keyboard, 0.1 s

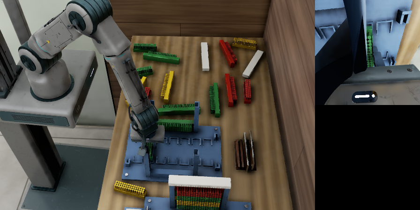R -74 1084 760, 1 98 19, -100 0 8, 24. Base. Camera 1928, -3 75 66, 100 4 0

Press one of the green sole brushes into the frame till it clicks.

> f4 x24
